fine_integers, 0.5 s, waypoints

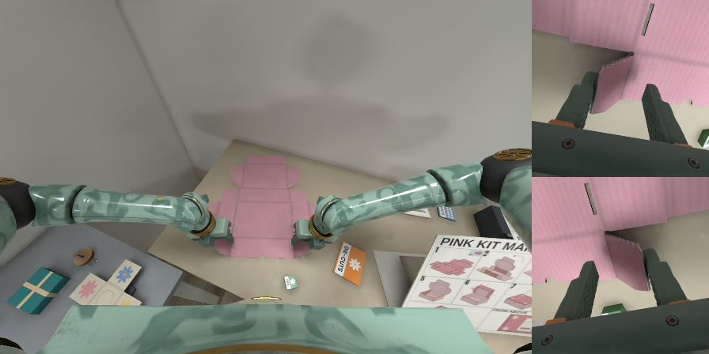R 311 -118 48, 1 21 -98, -2 -98 -21, 48. L 314 142 49, 0 -22 -98, -1 -98 22, 48. Base. Head 0 52. Camera 118 0 634, 62 0 -78, 1 -100 0
31071,-11791,4841,-29312,258,-135,4824,31404,14208,4878,29236,-85,-34,4798,0,0,0,63,9031

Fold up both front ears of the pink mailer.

31189,-7559,6904,-26760,147,-113,3220,31462,10013,6972,26733,-113,-33,3198,9,-1,1,66,9031
